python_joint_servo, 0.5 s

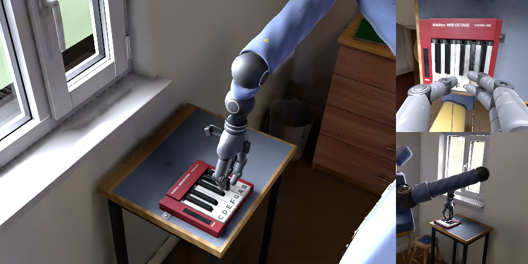R joints 113 25 -116 126 -57 8 -93, 576 -5 83, -2 14 -99, 20 -97 -14, 17, tips 0 -21 176, 15 20 178, -15 19 178. Torso joints 595. Base. Camera -25 773 1098, 52 -56 -65, -72 -69 2
arm.servo_j([1.977, 0.440, -2.031, 2.202, -0.997, 0.133, -1.615])
arm.gripper.move(0.017)
arm.move_thumb(0.000, -0.021, 0.176)
arm.move_index(0.015, 0.020, 0.178)
arm.move_middle(-0.015, 0.019, 0.178)
torso.move(0.595)
base.move(0.000, 0.000, 0.000)

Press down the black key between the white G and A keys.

arm.servo_j([1.954, 0.429, -2.047, 2.267, -0.987, 0.066, -1.568])
arm.move_thumb(0.000, -0.020, 0.176)
arm.move_middle(-0.015, 0.020, 0.178)
torso.move(0.594)
